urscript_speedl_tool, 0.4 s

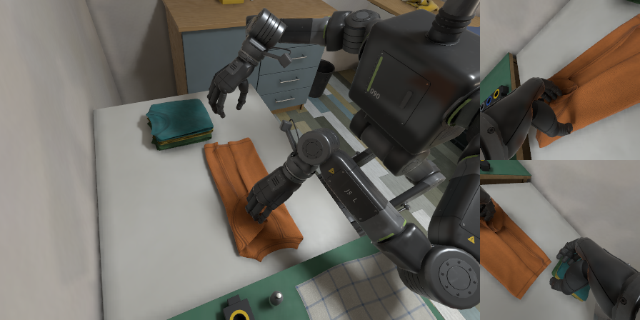R 6 451 563, 0 100 0, -83 0 -56, 43, tips 15 18 124, 21 76 125, 4 76 125, -13 77 122, -28 78 110. L 116 566 332, 16 99 6, 91 -17 37, 64, tips 15 -7 124, 21 -86 125, 4 -86 125, -13 -87 122, -28 -89 109. Base. Camera 1364, 6 77 64, 100 -7 0

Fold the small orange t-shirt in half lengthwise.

speedl(in_tool([0.000, 0.000, 0.000, 0.00, 0.00, 0.00]), a=5) # right
rq_move(141) # right
set_thumb([0.000, 0.000, 0.000]) # right
set_index([0.000, 0.000, 0.000]) # right
set_middle([0.000, 0.000, 0.000]) # right
set_ring([0.000, 0.000, 0.000]) # right
set_little([0.000, 0.000, 0.000]) # right
speedl(in_tool([0.000, 0.060, 0.011, 0.00, 0.00, 0.00]), a=5) # left
rq_move(83) # left
set_thumb([0.000, 0.000, 0.000]) # left
set_index([0.000, 0.000, 0.000]) # left
set_middle([0.000, 0.000, 0.000]) # left
set_ring([0.000, 0.000, 0.000]) # left
set_little([0.000, 0.000, 0.000]) # left
set_base([0.000, 0.000, 0.000])
